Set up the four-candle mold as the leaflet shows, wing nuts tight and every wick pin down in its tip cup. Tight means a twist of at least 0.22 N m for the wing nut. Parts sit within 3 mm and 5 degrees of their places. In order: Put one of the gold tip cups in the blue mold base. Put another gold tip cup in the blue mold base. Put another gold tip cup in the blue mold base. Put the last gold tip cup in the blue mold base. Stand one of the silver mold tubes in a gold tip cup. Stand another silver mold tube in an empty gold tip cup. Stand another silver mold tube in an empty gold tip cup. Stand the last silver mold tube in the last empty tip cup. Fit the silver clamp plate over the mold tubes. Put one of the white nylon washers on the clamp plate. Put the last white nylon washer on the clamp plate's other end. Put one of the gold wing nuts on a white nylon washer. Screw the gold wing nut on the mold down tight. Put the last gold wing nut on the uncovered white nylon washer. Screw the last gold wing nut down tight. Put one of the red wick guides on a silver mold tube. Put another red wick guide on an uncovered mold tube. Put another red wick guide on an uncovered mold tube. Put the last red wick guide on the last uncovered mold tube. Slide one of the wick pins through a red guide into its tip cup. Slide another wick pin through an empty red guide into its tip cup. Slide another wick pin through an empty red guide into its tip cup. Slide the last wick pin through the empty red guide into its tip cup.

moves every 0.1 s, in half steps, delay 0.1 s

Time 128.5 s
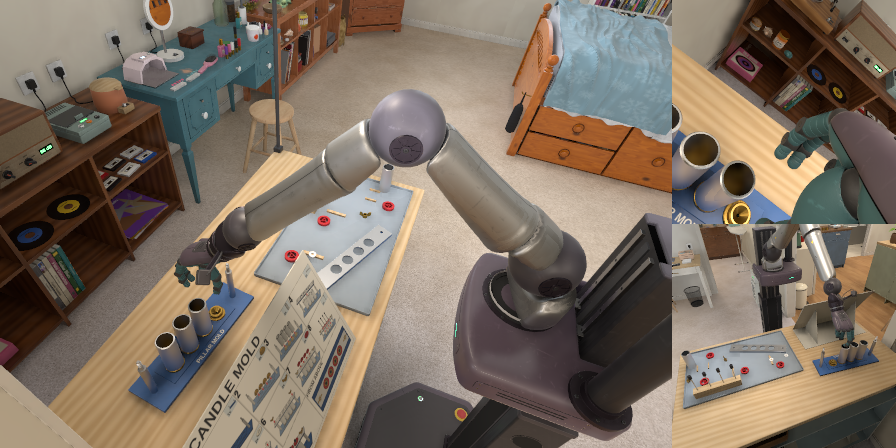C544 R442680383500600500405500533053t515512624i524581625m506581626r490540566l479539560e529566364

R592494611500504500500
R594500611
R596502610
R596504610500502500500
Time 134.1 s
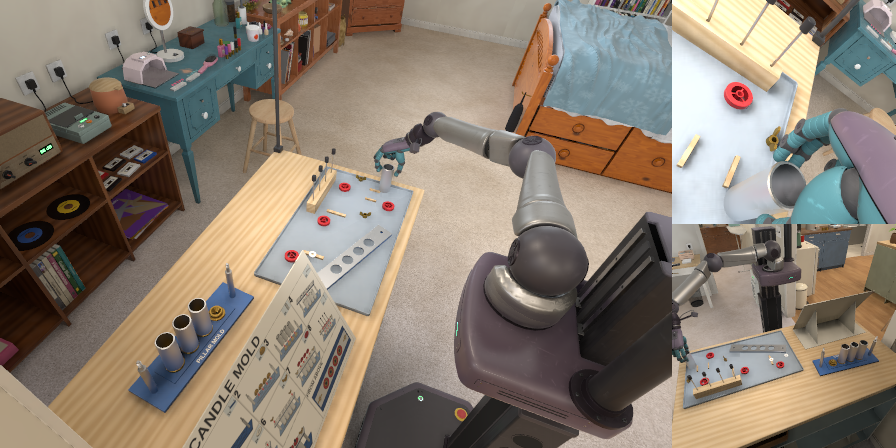C544 R560701526500600500410500543045t515516625i524577625m506576626r490540566l479539560e624624441

Rt500504500i500495500m500494500
Rt500504500i500495500m500494500
Rt500504500i500495500m500494500
Rt500500499i500495500m500499499
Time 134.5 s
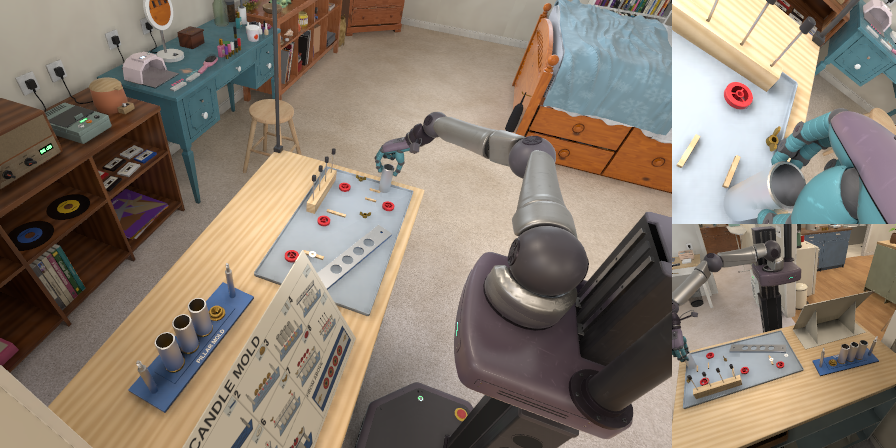C544 R560701526500600500410500543036t515520625i524571625m506570626r490540566l479539560e624624441

Ri500498500
Rt500508499m500496499r500500499
Rt501515498i499497499m500493498r500500497l500500497
Rt501514498i499496499l501500497
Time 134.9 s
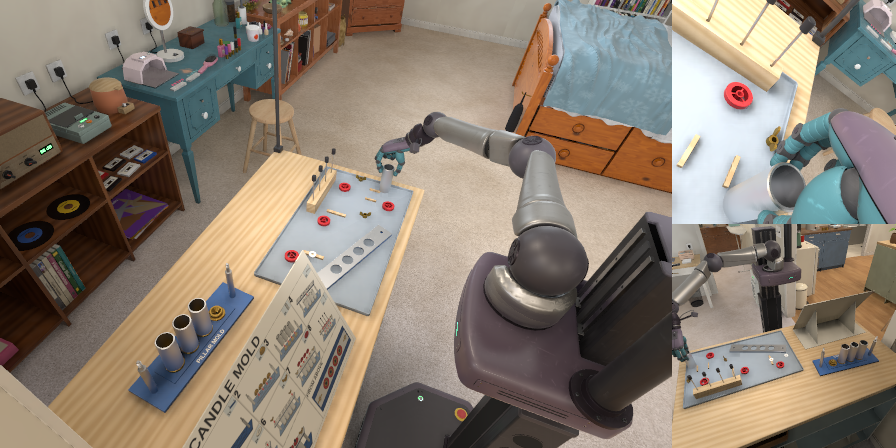C544 R560701526500600500410500543034t515520624i524570626m506569626r490540566l479539559e624624441

Ri499495499m500492498r500500497
Rr500500497l501501498
Rl501500498
Rr500500497l500500498
Rr500500497l500500498
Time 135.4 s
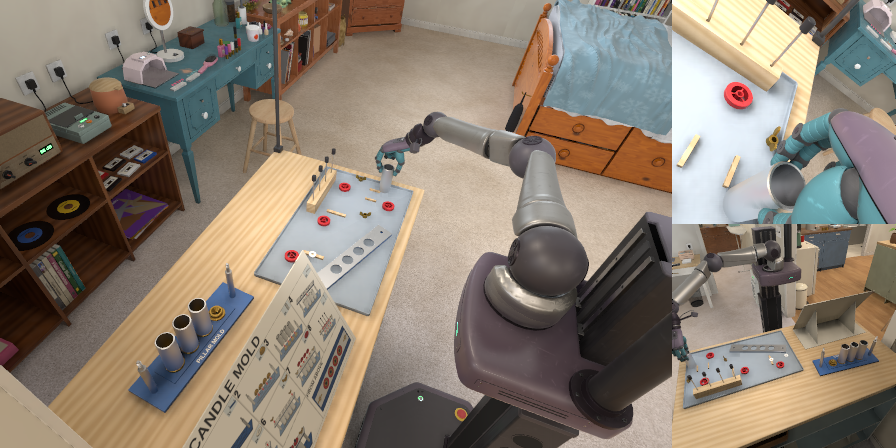C544 R560700526500600500410500543033t515521624i524569625m506568626r490540561l479540555e624624441

hold
R501494496r500501497l500501498
R499468496
R494440491
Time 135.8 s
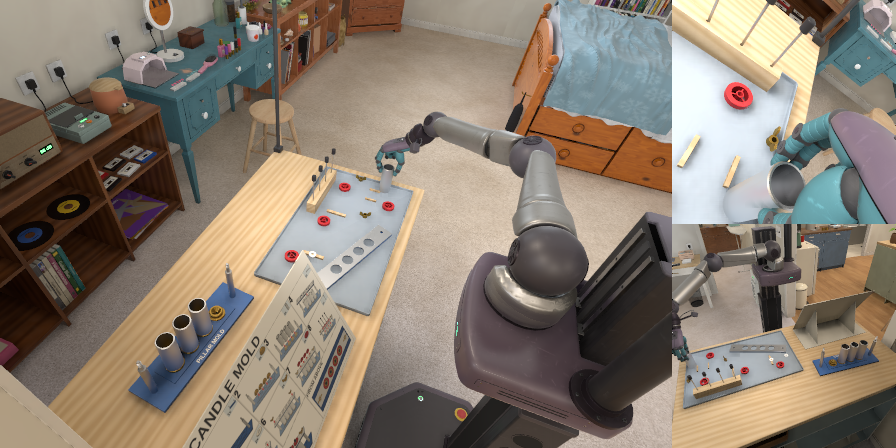C544 R560700526500600500410500543033t515521624i524570625m506568626r490541558l479540553e624624441

R472428466500496500500r499501499l500501499
R447434435500494500500i500494499m500492497l500501499
R427450408500492500500t501514497r499501499e522436488
R417460398500492500500t501516497i499493498m500491496r500501499e514434488
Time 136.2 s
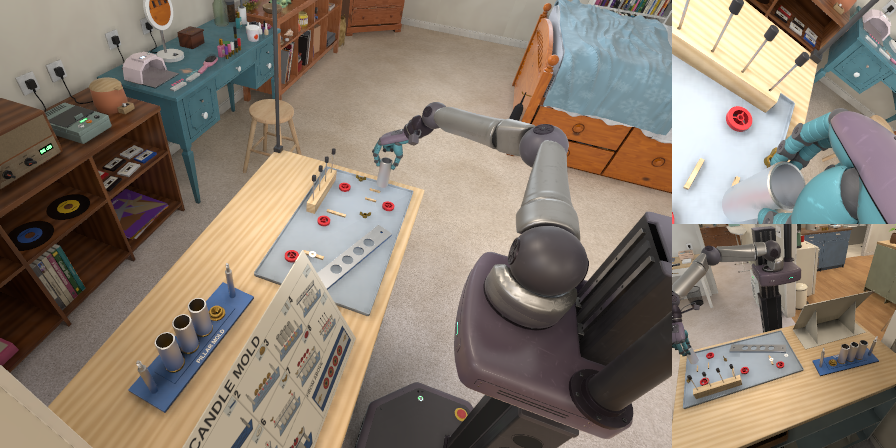C544 R554690520500600501409500542033t515521624i524569626m506568626r490542557l478541552e626616440

R414468394498492500500t501517496m500490496e502436489
R412470392498492500500e491434491
R412474390498492500500e479438495
R410474391500492500500e473438494
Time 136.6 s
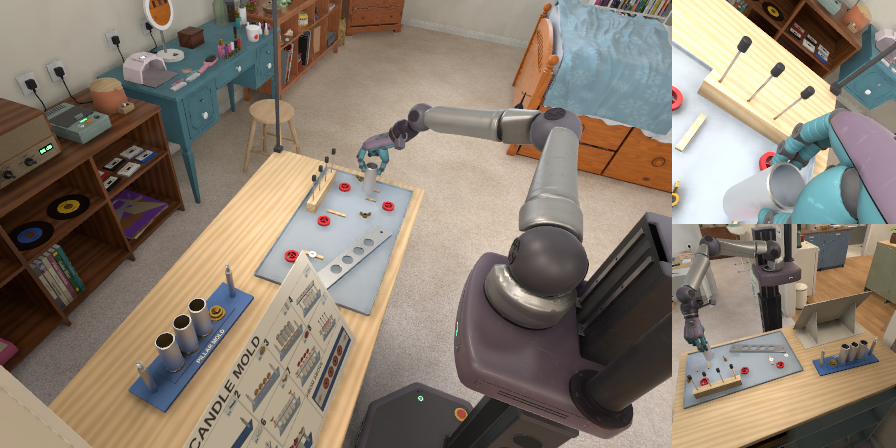C544 R540685503500600500407500537032t515521624i524569625m507568625r490542556l478542551e627604438

R412474392500492500500
R412474392
R412474392500492500500
R412474392500492500500
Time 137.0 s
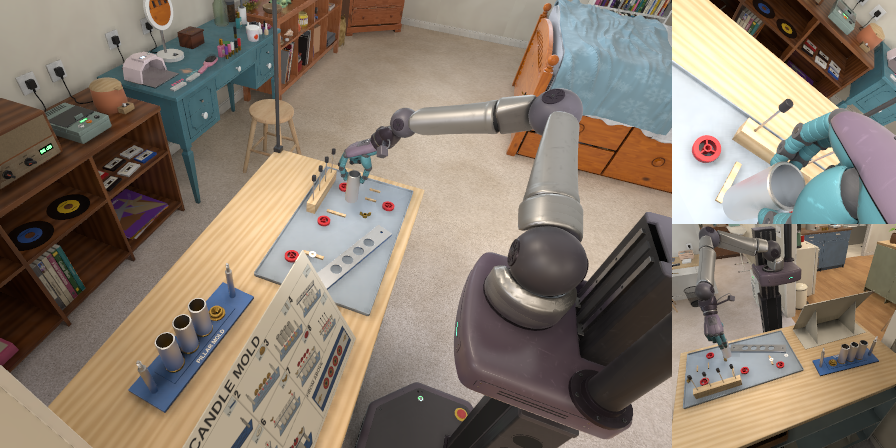C544 R525681485500600500406500534032t515521624i524569625m507568625r490542556l478542551e622593437

R412474392500492500500e433438488
R412472392498492500500e427440485
R412472392498492500500e422440480
R412472392500492502500e415438475
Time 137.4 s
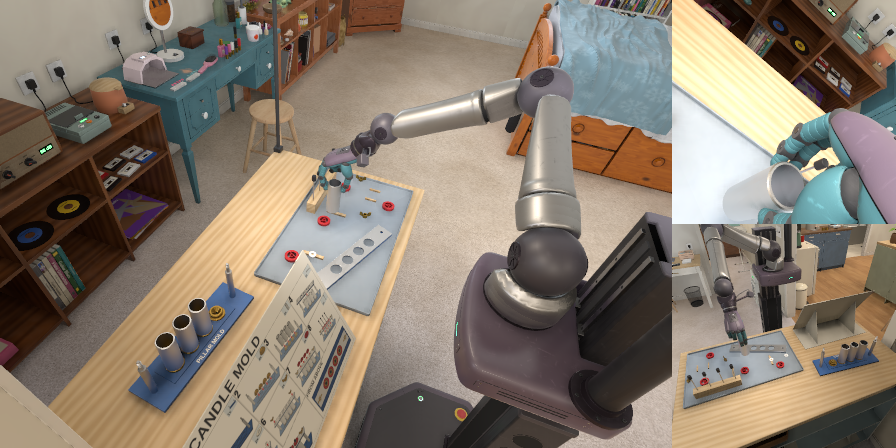C544 R510677468500600500404500529032t515521624i524569625m507568625r490542556l478542551e610582435

R412474392500492500500e410440470
R412472392500492500500e407442464
R412472392500492500500e406448458
R414472392500494500500e408452454
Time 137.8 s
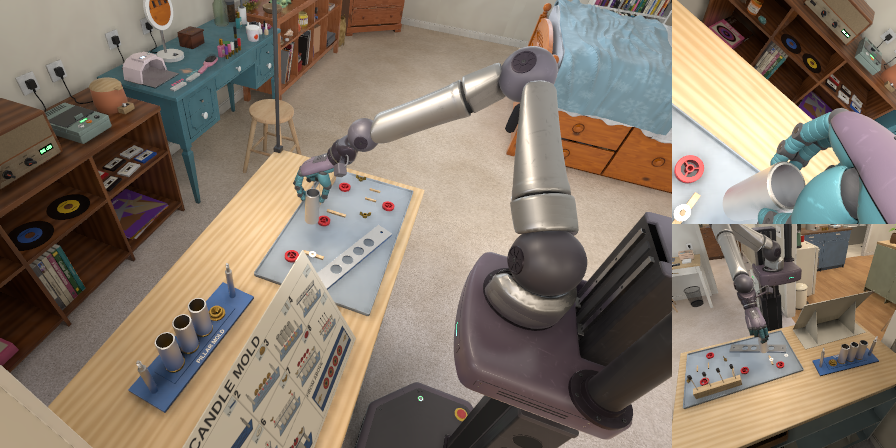C544 R495673450500600500403500525032t515521624i524569625m507568625r490542556l478542551e596572431

R414472392500494502500e409458452
R412472392500492502500
R412474394500492500500
R412474394500492500500
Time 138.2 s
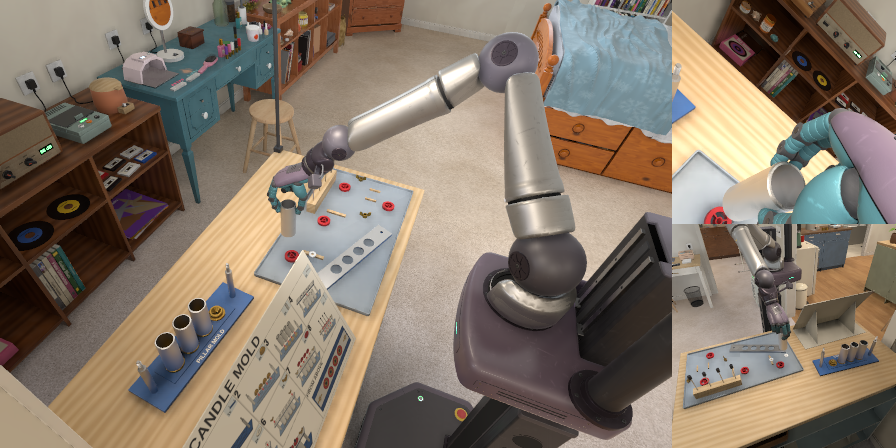C544 R478668431500600500402500520032t515521624i524569625m507568625r490542556l478542551e577564421

R412472394500492500500
R412472392500492500500
R412472394502492502500e425494449
R414474394502492502500
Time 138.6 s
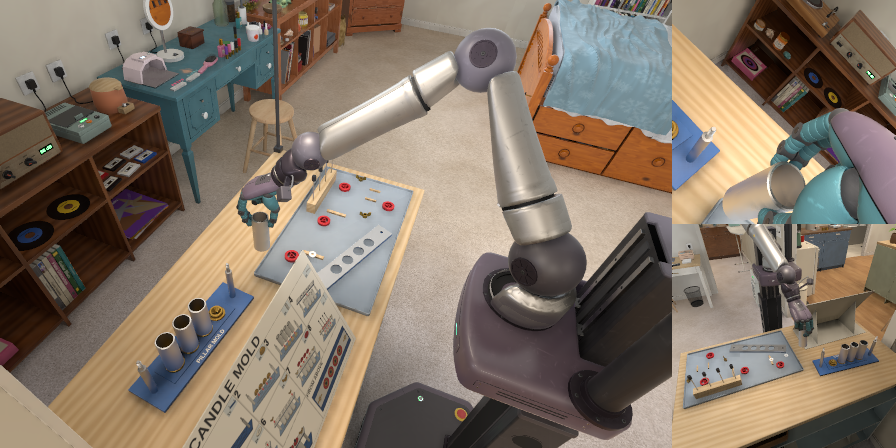C544 R465664416500600500401500516032t515521624i524569625m507568625r490542556l478542551e567561414

R412482394500492502500
R414494394500492500500
R420524401500492500500
R429554412500492500500
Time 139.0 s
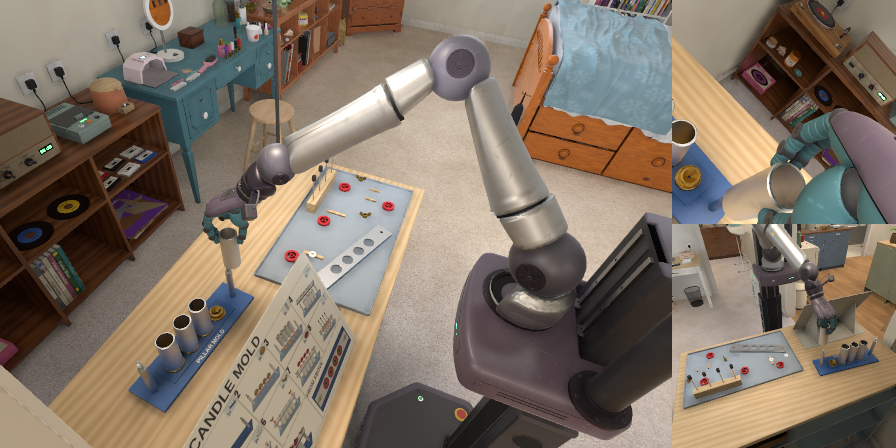C544 R450662398500600500401500512032t515521624i524569625m507568625r490542556l478542551e554562406

R450590437500492500500e416556469
R469610460500492502500e425560475
R487612480
R497598492500496502500
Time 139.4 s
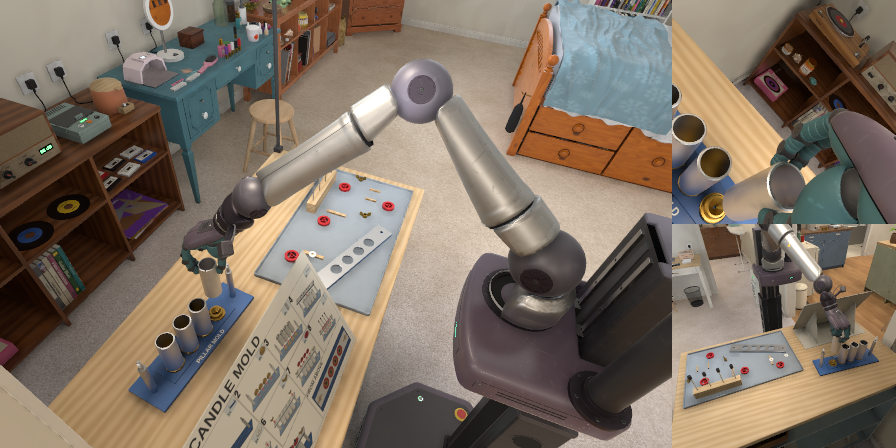C544 R442677388500600500400500507032t515521624i524569625m507568625r490542556l478542551e540570400

R502562498
R502530500
hold
hold
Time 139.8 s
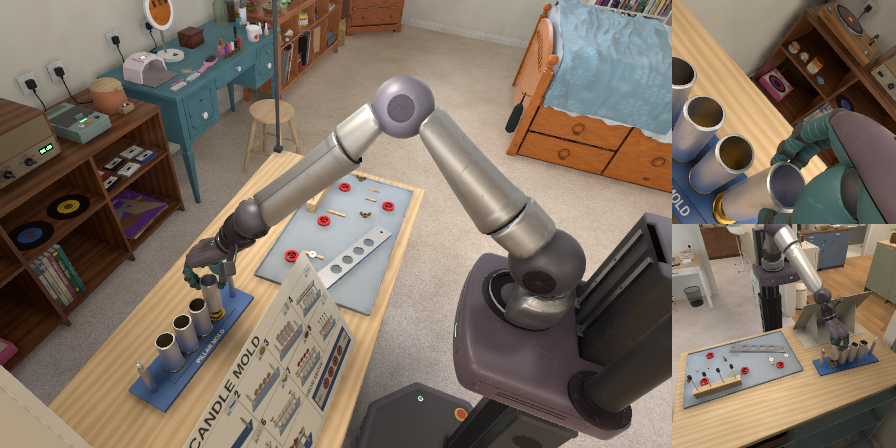C544 R441688387500600500400500506032t515521624i524569625m507568625r490542556l478542551e534576397

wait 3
R504498501
R507498503
hold
hold
R502498502
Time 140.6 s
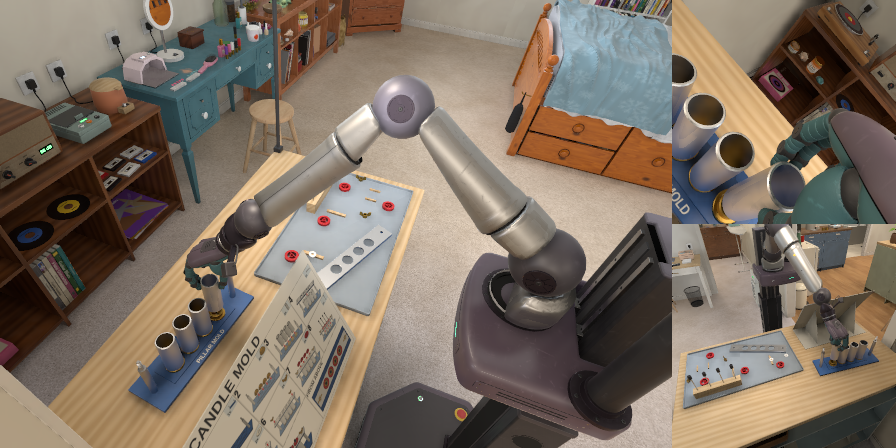C544 R442688387500600500400500506032t515521624i524569625m507568625r490542556l478542551e534575397

hold
hold
R502514502
R501530504
R500538502
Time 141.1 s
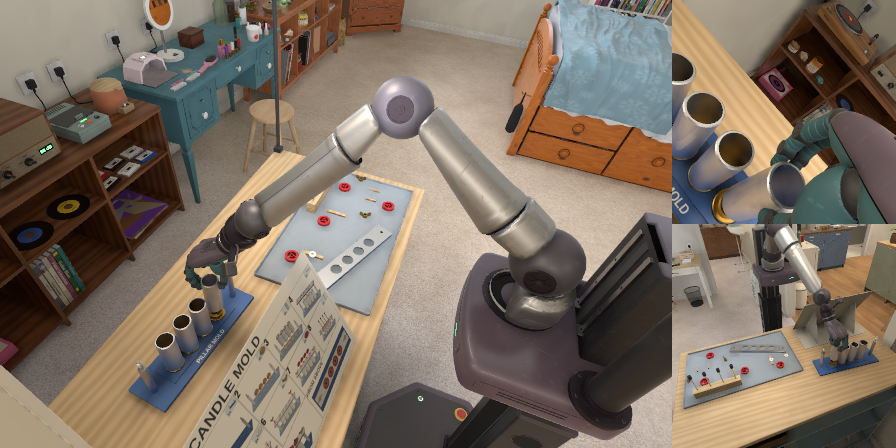C544 R441689388500600500400500506032t515521624i524569625m507568625r490542556l478542551e534576397

R500536502
R502528500
R504524499
R504516499
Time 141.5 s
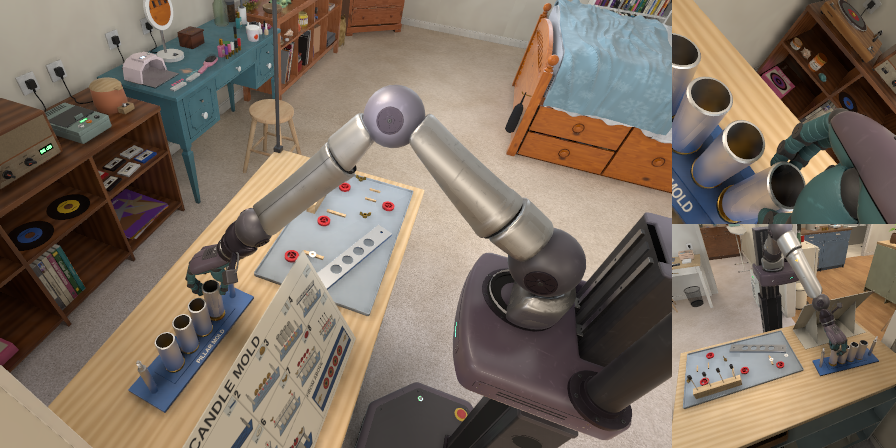C544 R441695388500600500400500506032t515521624i524569625m507568625r490542556l478542551e530579395

hold
hold
hold
Rt501512498i500495499m499492497
Rt500504499i500498499m500497499
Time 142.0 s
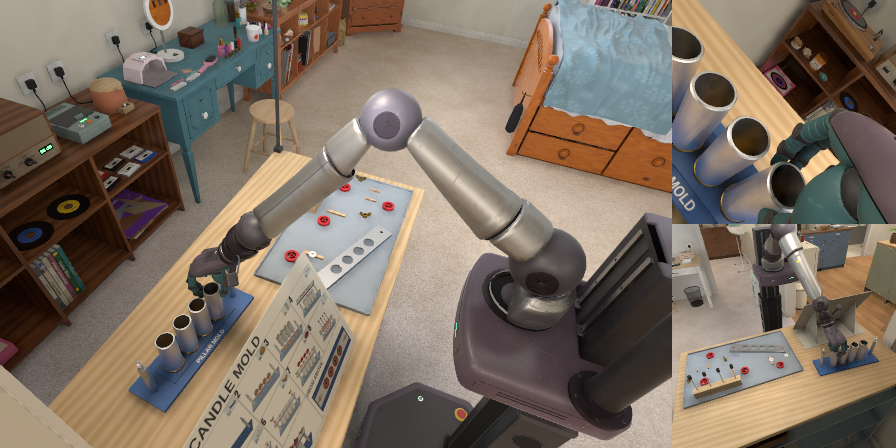C544 R441697388500600500400500506032t515521624i524569625m507568625r490542556l478542551e529580393

Rt500499500i500501500m500501500
Rt500497500i500503500m501503500
Rt500496500i500505500m500505500
Rt500493500i499509500m500511500r500500503l500499501
Rt500497500i499507500m500508500r500499504l500498505
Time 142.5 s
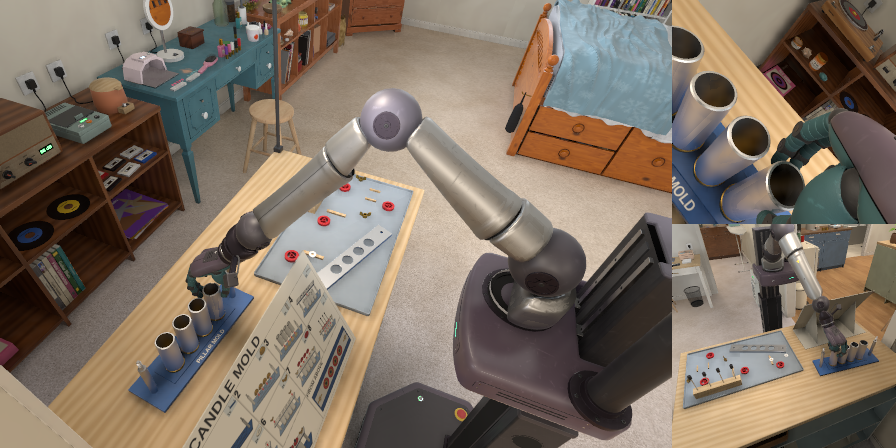C544 R441697388500600500400500506038t516518624i524572625m507571625r490542556l478542551e529580393

Ri500504500r500498507l500499504
Rr500499504l500499503
Rr500500503l501500502
Rr500500502
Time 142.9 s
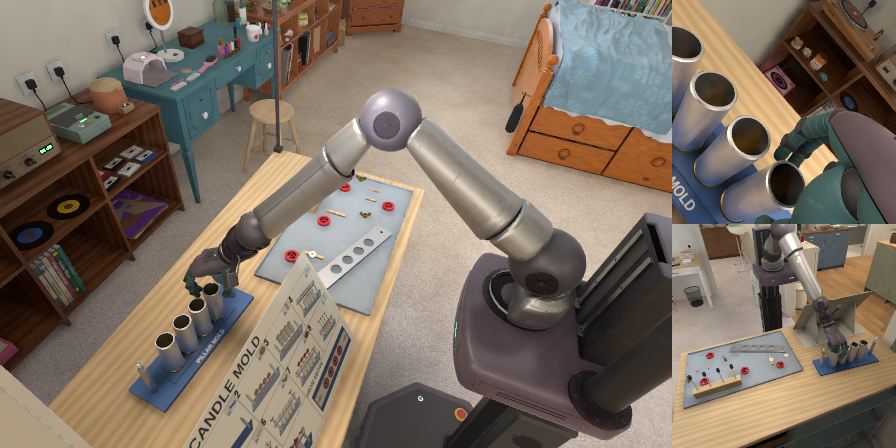C544 R441697388500600500400500506049t515515624i524579625m507579625r490541563l478540556e529580393

Rr500500502l501500502
Rr500500502l500500502
Rr500500502
Rl500500502
R502482502t500490500i500511500m500511500r500499501
R502452502
R518424509
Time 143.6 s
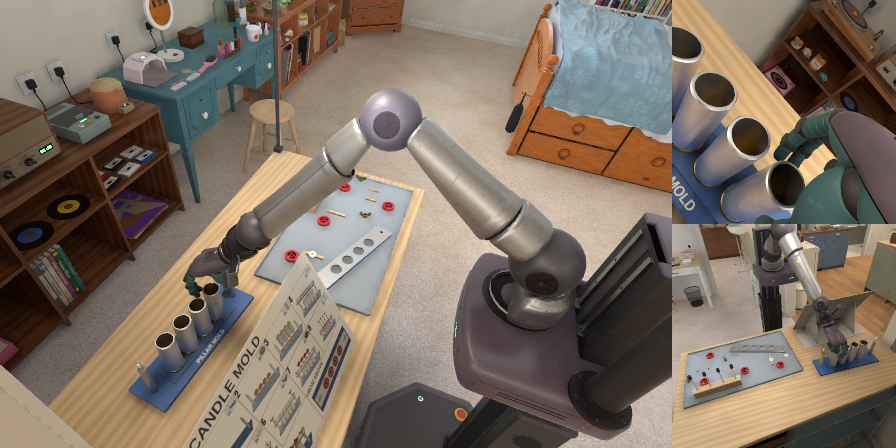C544 R441696388500600500400500506053t515513624i524581625m507581625r490541566l478540559e529579393

R545412527
R574418545e586440557
R598430559e599442561
R612444567e605448560
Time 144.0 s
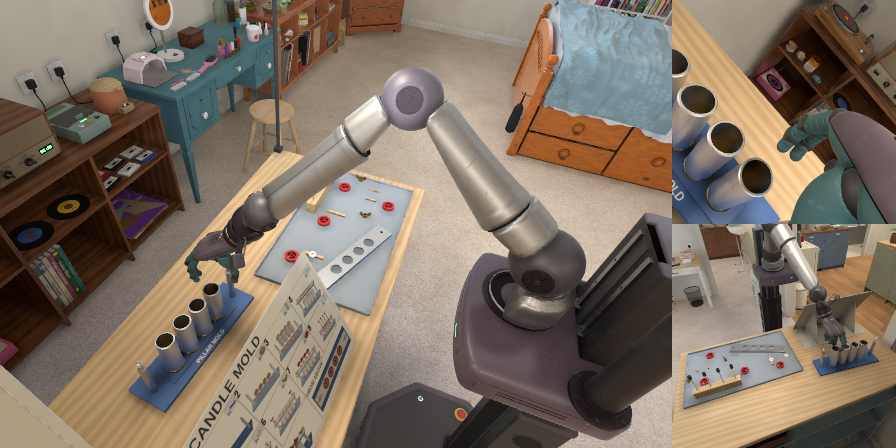C544 R446683391499600501400499506069t515505624i524589625m507590625r490540566l479540560e539571399

R618452570e610454558
R621462572500502498500
R621472574500506498500
R623486574500510498500
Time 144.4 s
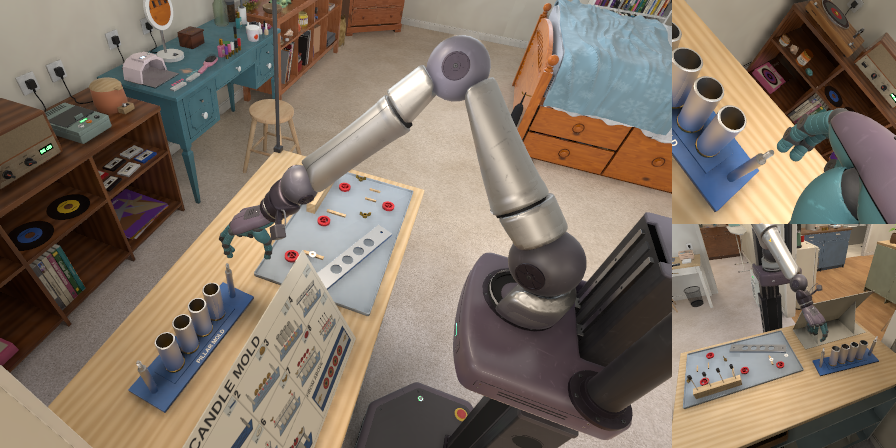C544 R468674405500600501400500507070t515505624i524589625m507590625r490540566l479540560e561560409

R623500574498516500500
R623516574498522500500
R621530572500528500500
R618544568500534498500
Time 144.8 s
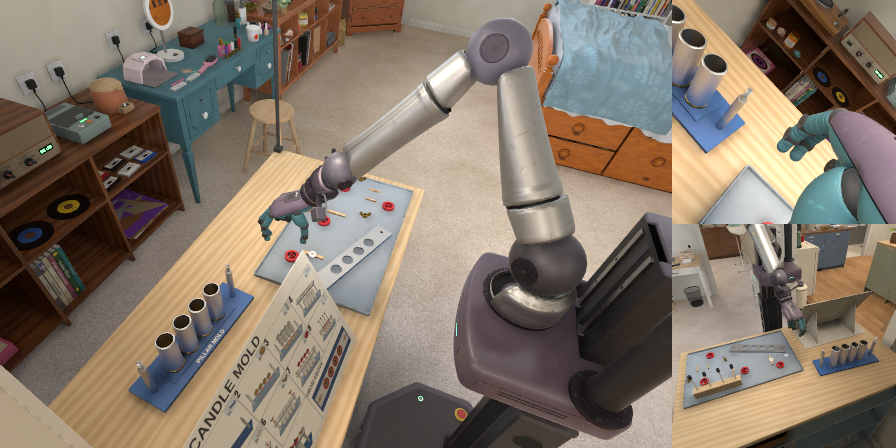C544 R485674416499600500401499514070t515505624i524589625m507590625r490540566l479540560e570555409

R614552567500538498500
R610560570500542500500
R608566570502544500500
R608572568502544500500
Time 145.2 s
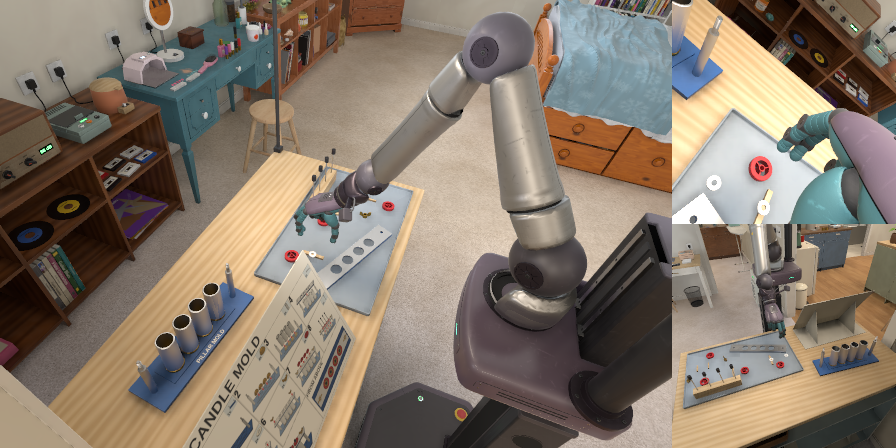C544 R504683427500600499406500534070t515505624i524589625m507590625r490540566l479540560e563552400

R606574566502546500500
R599572561502544500500
R587564553502538500500
R567548540502528498500
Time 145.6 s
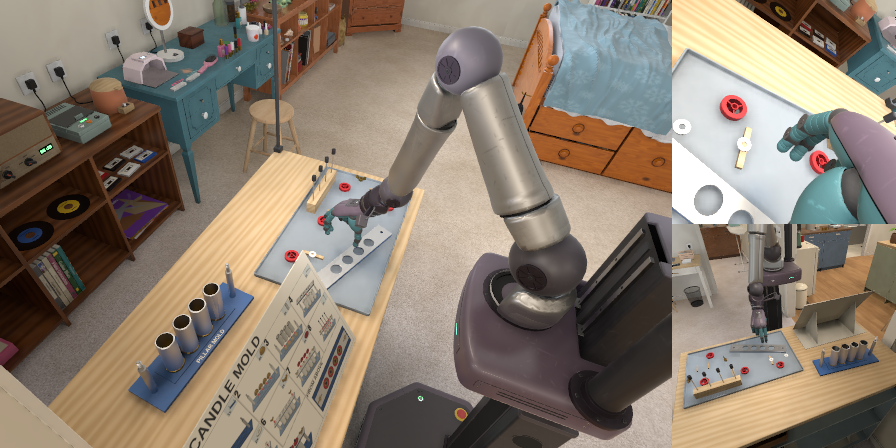C544 R521695438499600499418500557070t515505624i524589625m507590625r490540566l479540560e555559403

hold
R518510509
hold
hold
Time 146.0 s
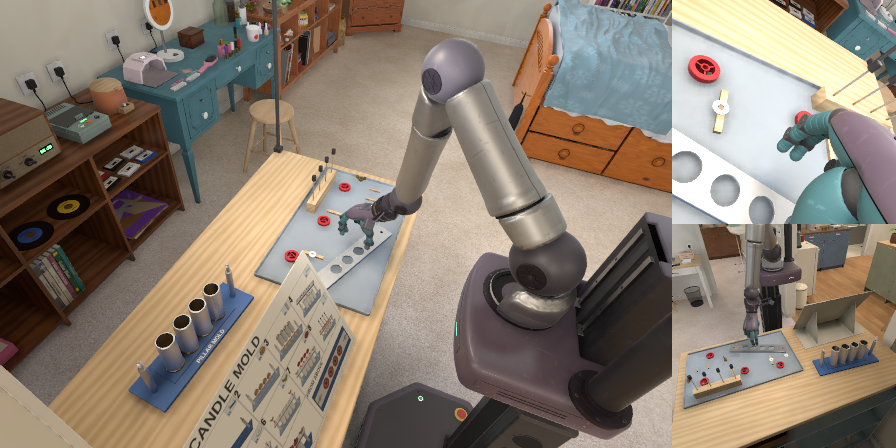C544 R529701443500600500425500567070t515505624i524589625m507590625r490540566l479540560e552564407

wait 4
R500500498
hold
hold
hold
R502522500
R502544500
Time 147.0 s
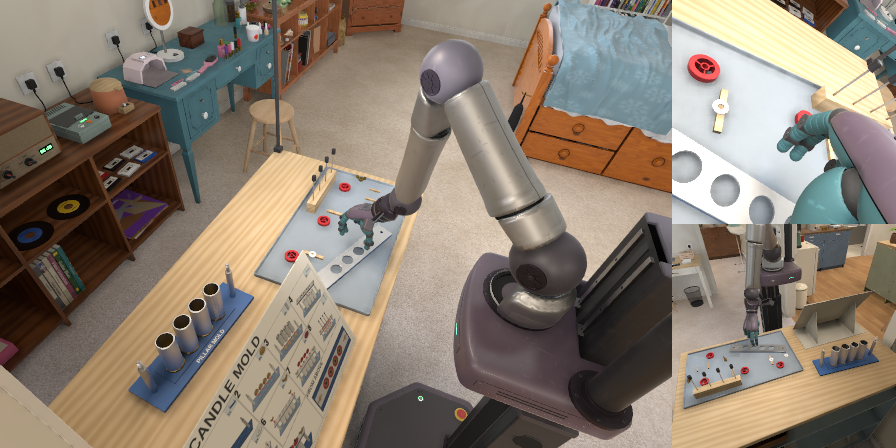C544 R529701443501600500426500567070t515505624i524589625m507590625r490540566l479540560e552564407

R502566498
R502574498
R504572499
R504562499
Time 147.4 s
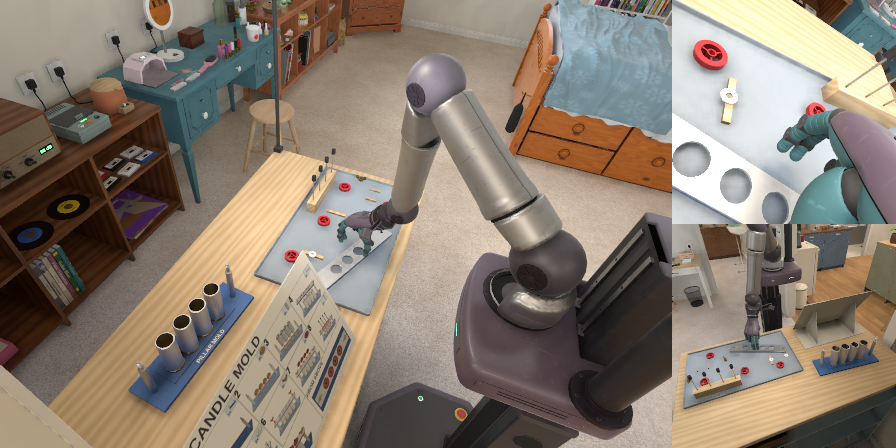C544 R529710443501600500426501567070t515505624i524589625m507590625r490540566l479540560e547573410

R502540500
R502520498
hold
hold
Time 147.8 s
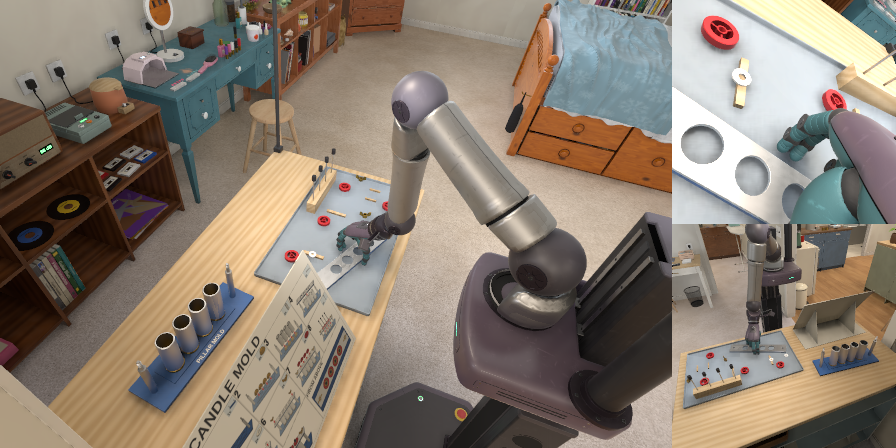C544 R529718443501600500426500567070t515505624i524589625m507590625r490540566l479540560e544581413

hold
Rt500506500i500494500m500495500
hold
Ri500494500
Rt499505500i500494500m500495500
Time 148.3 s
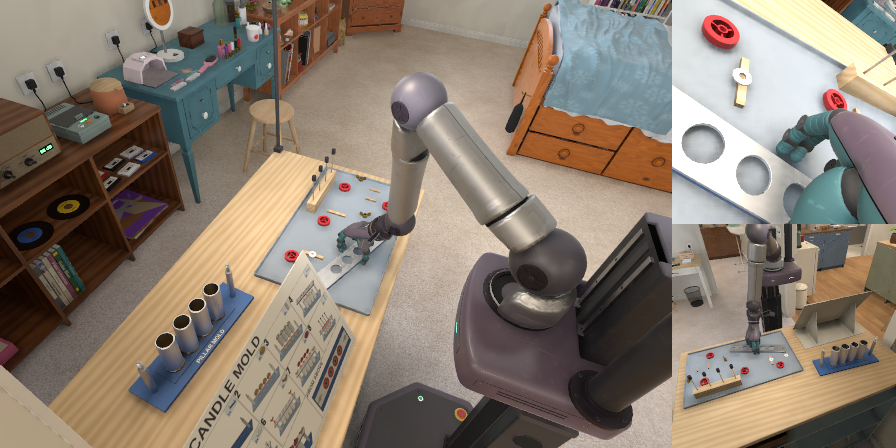C544 R529719443500600500426500567062t516509624i524585625m507587625r490540566l479540560e543581413

Ri500494500m500495500
Rt500504500i500495500m500495500
Rt500499500i499500500m500495500
Rm500495500
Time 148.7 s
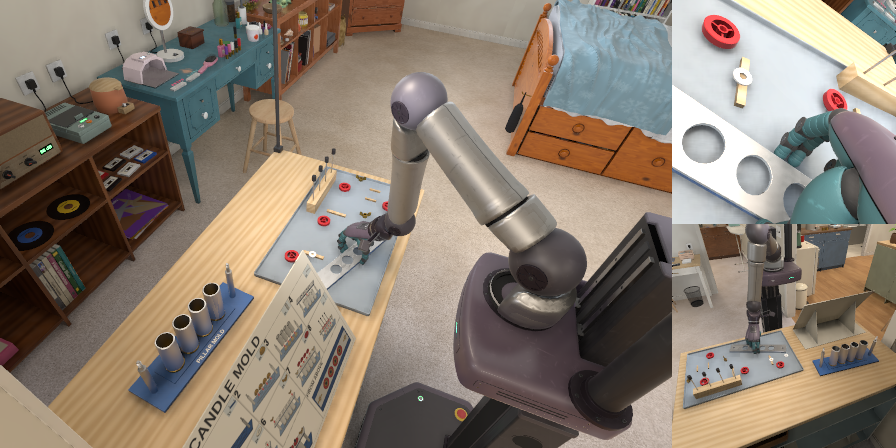C544 R529719443500600500426500567054t515512624i524580625m507582625r490540566l479540560e543581413

Rm500495500
Rt500507500i500497500m499498500
Rt501518498i500491499m499493498r500500497l500500498
Rt502528495i499486499m499488497
Rt502529494i499485498m500486496r500500497l501500497
Rt502529494i499484498m500484496r500500497
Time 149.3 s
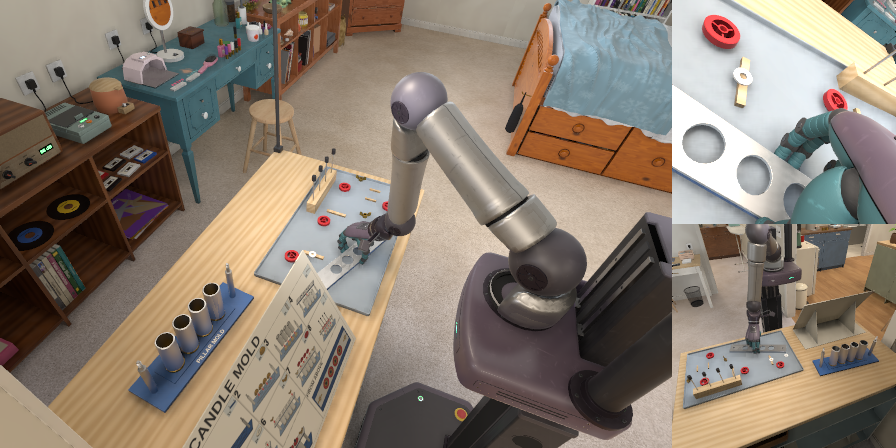C544 R529719443500600500425500567051t515513624i524579625m506579625r490540564l478540558e543581413

Rr500500497l501501498
Rr500500497l501500498
Rt502530493r500500497l500500498
hold
R502496500r500501497l500500498
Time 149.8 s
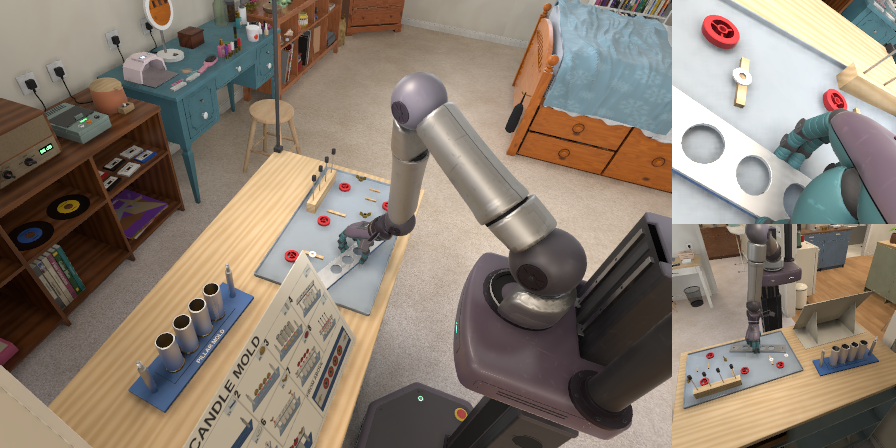C544 R529719443500600500426500567050t515513624i524579625m507579625r490540560l479540554e543581413

R502478500
R500454498l500501498
R489420492
R477394479r499501499
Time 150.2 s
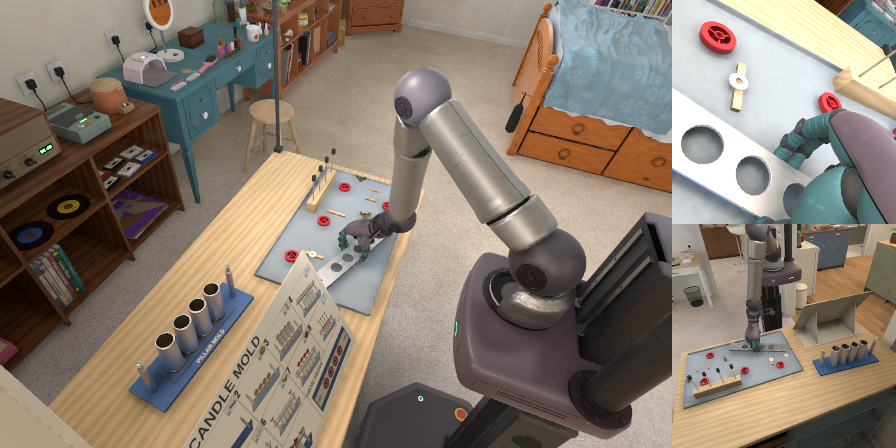C544 R529715443500600500426500567050t515514624i524579626m507579625r490541557l479540552e544578412

R454388463500496500500
R433392446500494500500r500501499l500501499
R419402434500492500500
R410410427500492500500
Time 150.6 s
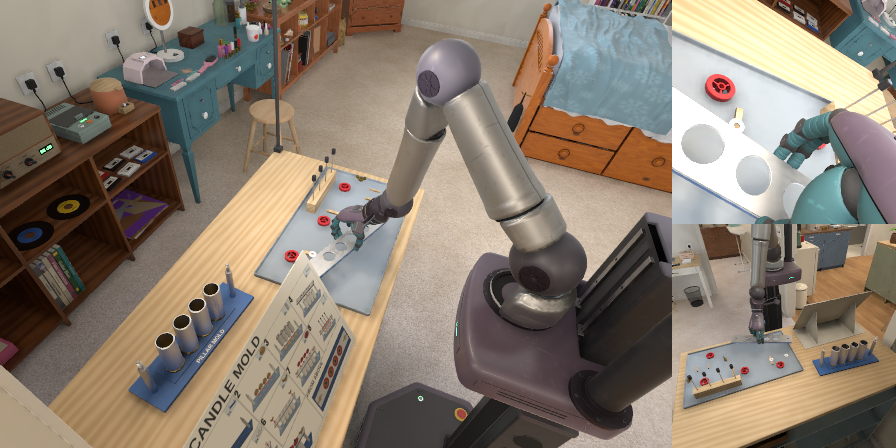C544 R521697437500600500424500565050t515514624i524579626m507579625r490542556l478541552e549562401

R405414426500490500500i498484497r499502499
R405416424500490500500
R403418424500490502500
R403420422500492502500
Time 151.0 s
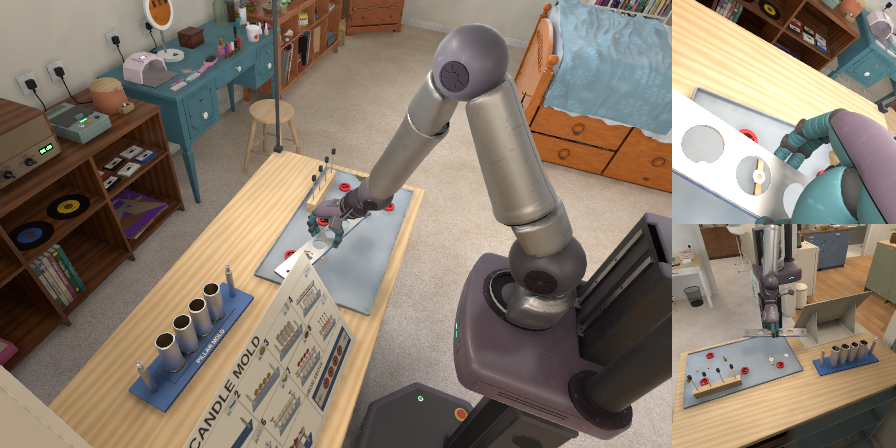C544 R505683425501600501421500561050t515514624i523579625m507579625r490543555l478542551e551552385

R398428421498492500500
R396436419498490500500
R392448416500490500500
R389458414500490500500
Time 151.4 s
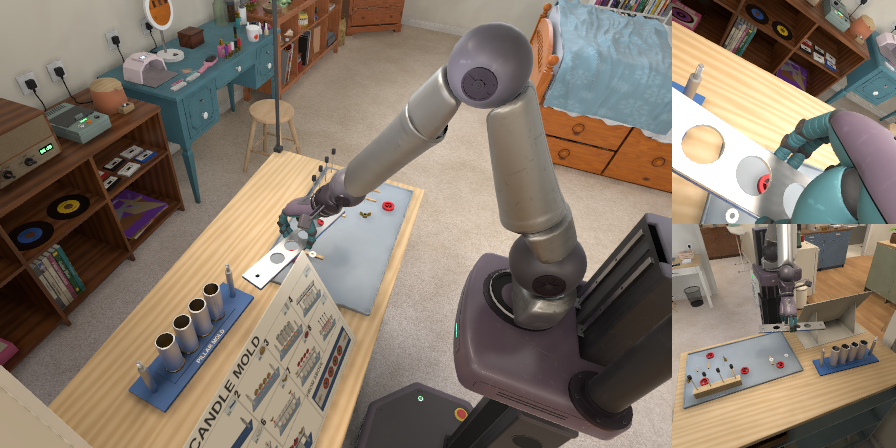C544 R488672412500600500418500557050t515514624i523579625m507579625r489543555l478542551e552547371

R387470413500490500500
R387482411500490502500
R387494413500490502500
R387506411500490502500
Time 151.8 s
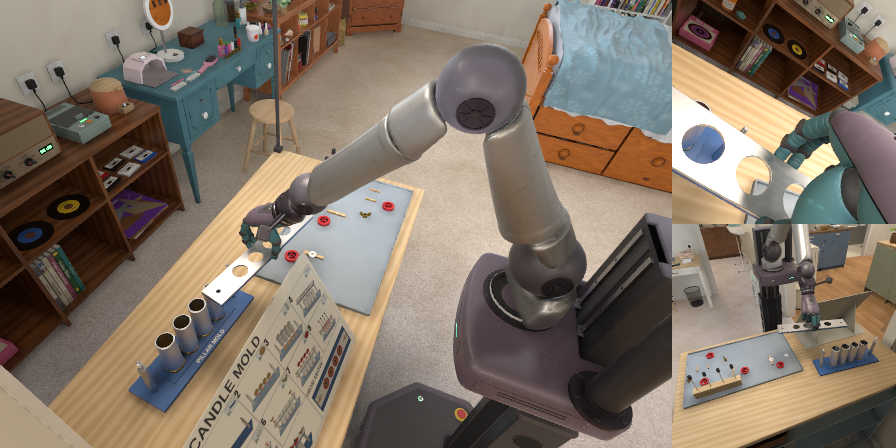C544 R469668397500600500415500552050t515514624i523579625m507579625r489543555l478542551e546549359

R387514413500490500500
R389520412500490500500
R389526414500490502500
R394534418500490502500
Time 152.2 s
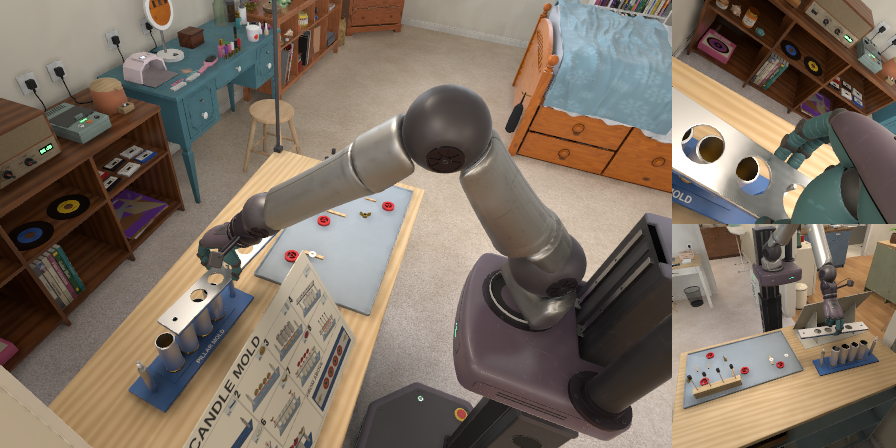C544 R449671383501600500412501547050t515514624i523579625m507579625r489543555l478542551e537557350

R412544431500490502500
R435550447
R463538469
hold
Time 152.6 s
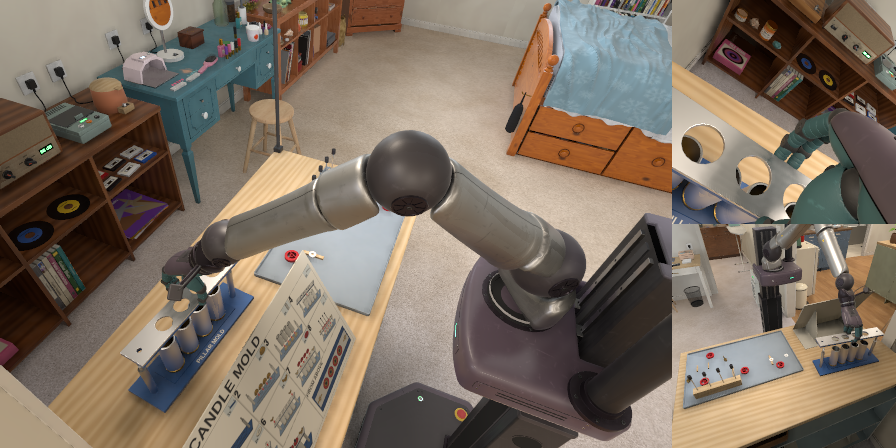C544 R435679371501600501410500543050t515514624i523579625m507579625r489543555l478542551e528569344

hold
hold
hold
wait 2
R505496503
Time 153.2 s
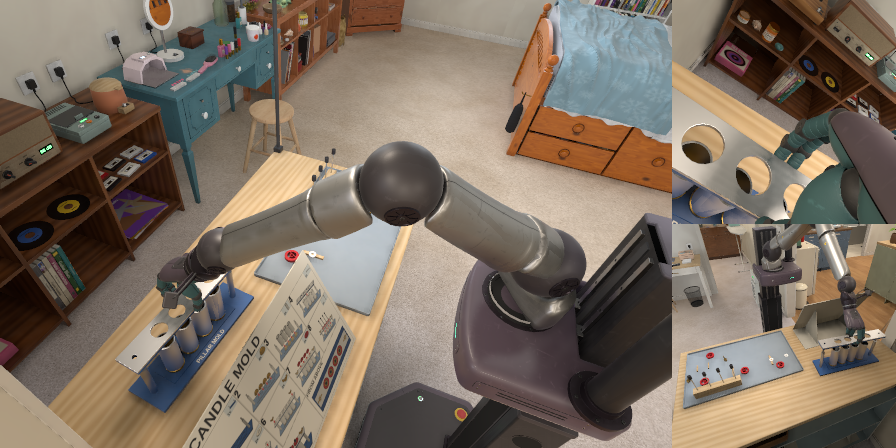C544 R433680370500600501410500543050t515514624i523579625m507579625r489543555l478542551e526572343

hold
hold
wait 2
R502502502t501529493m500485496
R502508502500498500500
